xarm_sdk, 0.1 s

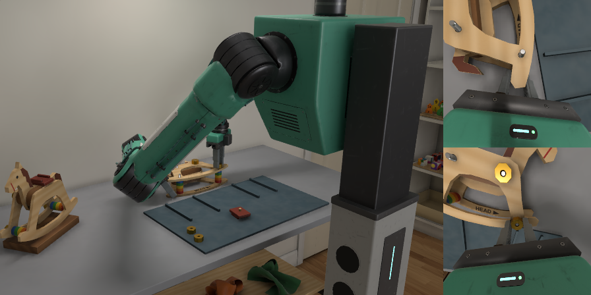R 584 -103 82, 0 0 -100, 42 -91 0, 25. L 594 99 17, -16 -53 -83, -95 30 0, 26. Base. Camera -683 951 673, 73 -61 -31, -64 -77 2
right.set_servo_cartesian([583.8, -103.5, 81.9, -179.9, -0.1, 24.5])
right.set_gripper_position(196)
left.set_servo_cartesian([593.6, 98.7, 16.6, -179.8, -33.7, -107.4])
left.set_gripper_position(203)
base.move(0.0, 0.0, 0.0)

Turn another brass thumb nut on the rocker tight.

right.set_servo_cartesian([583.7, -103.3, 81.4, -179.9, 0.0, 22.1])
right.set_gripper_position(155)
left.set_servo_cartesian([593.4, 98.6, 16.7, -179.9, -33.7, -107.4])
base.move(0.1, 0.2, 0.0)
